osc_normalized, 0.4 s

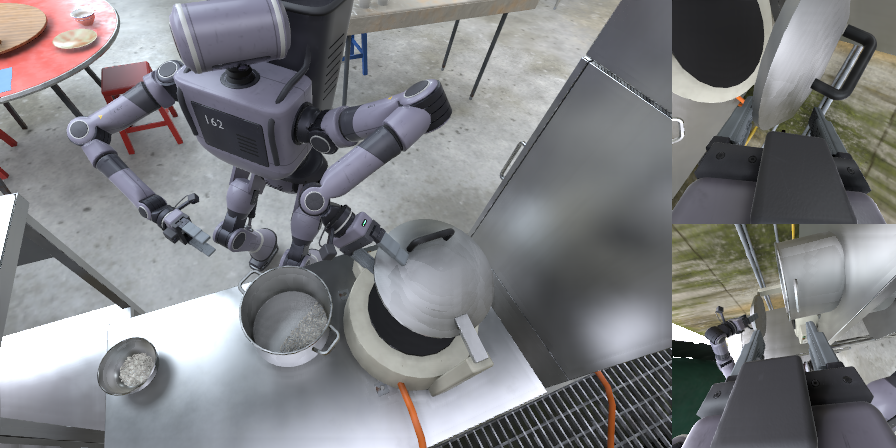R 395 48 174, 14 99 -8, -1 -8 -100, 61. L 328 527 349, 4 86 -52, -4 52 85, 78. Camera 695 554 974, -54 -22 -82, -42 91 3

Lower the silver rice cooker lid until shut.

[0.000, 0.000, 0.000, 0.000, 0.000, 0.000, -0.29, -0.020, 0.015, -0.201, -0.054, -0.171, 0.095, -0.66]
